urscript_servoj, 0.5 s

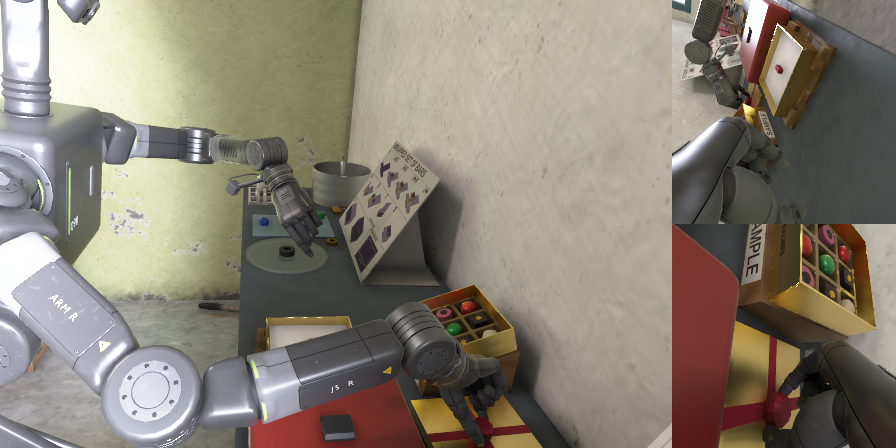R joints 61 35 -40 62 62 -53 -59, 705 -322 30, 44 -29 -85, 55 84 0, 19, tips 14 23 125, 15 70 126, 6 44 75, -10 40 66, -21 39 59. L joints 75 54 -69 116 79 -52 -43, 497 129 113, 53 0 -85, 2 100 1, 19, tips 15 -23 124, 15 -71 126, 6 -43 74, -10 -40 66, -21 -39 60. Torso joints 232. Base. Camera 362 -855 542, 18 92 -35, 98 -16 8
servoj([1.0723, 0.6182, -0.6907, 1.0865, 1.0819, -0.9309, -1.0267]) # right
rq_move(205) # right
set_thumb([0.014, 0.023, 0.125]) # right
set_index([0.015, 0.070, 0.126]) # right
set_middle([0.006, 0.044, 0.075]) # right
set_ring([-0.010, 0.040, 0.066]) # right
set_little([-0.021, 0.039, 0.059]) # right
servoj([1.3105, 0.9495, -1.1968, 2.0207, 1.3707, -0.9089, -0.7497]) # left
rq_move(205) # left
set_thumb([0.015, -0.023, 0.124]) # left
set_index([0.015, -0.071, 0.126]) # left
set_middle([0.006, -0.043, 0.074]) # left
set_ring([-0.010, -0.040, 0.066]) # left
set_little([-0.021, -0.039, 0.060]) # left
set_torso([0.232])
set_base([0.000, 0.000, 0.0000])

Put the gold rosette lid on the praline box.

servoj([1.0787, 0.6228, -0.6891, 1.0952, 1.0824, -0.9424, -1.0208]) # right
rq_move(249) # right
set_thumb([0.016, 0.029, 0.123]) # right
set_index([0.016, 0.064, 0.125]) # right
set_middle([0.006, 0.044, 0.069]) # right
set_ring([-0.010, 0.040, 0.061]) # right
set_little([-0.020, 0.039, 0.056]) # right
set_thumb([0.015, -0.024, 0.124]) # left
set_index([0.015, -0.070, 0.126]) # left
set_little([-0.021, -0.039, 0.059]) # left
